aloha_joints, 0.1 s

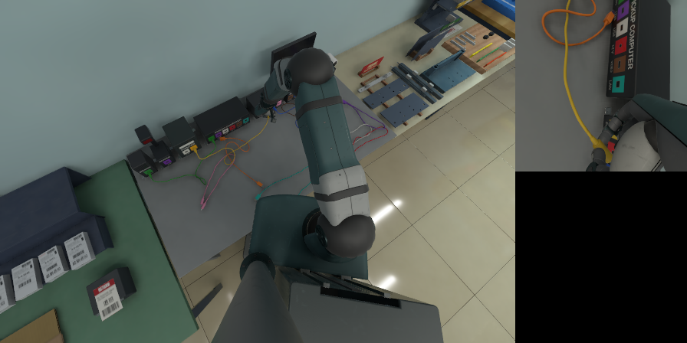R joints -23 61 87 10 -68, 616 213 80, 31 -48 -82, 16 88 -45, 1, tips 18 35 106, 19 57 107, 6 45 63. Torso joints 778. Base. Head 9 69. Camera -5 181 903, 36 5 -93, 15 -99 0
[-0.409, 1.071, 1.521, 0.166, -1.191, 0.01, 0.018, 0.035, 0.106, 0.019, 0.057, 0.107, 0.006, 0.045, 0.063, 0.778, 0.000, 0.000, 0.000, 0.149, 1.200]

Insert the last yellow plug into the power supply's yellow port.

[-0.420, 1.105, 1.444, 0.271, -1.363, 0.00, 0.018, 0.041, 0.103, 0.020, 0.051, 0.104, 0.007, 0.045, 0.063, 0.778, 0.000, 0.000, 0.000, 0.149, 1.200]
